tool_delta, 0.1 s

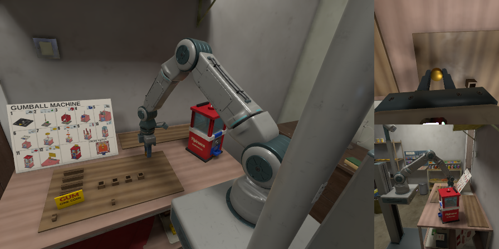R -148 561 756, 0 100 0, 47 0 -88, 28. Base. Camera 615, 4 45 89, 100 -9 0

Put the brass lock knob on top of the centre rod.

R530502445500500492472 B500500500
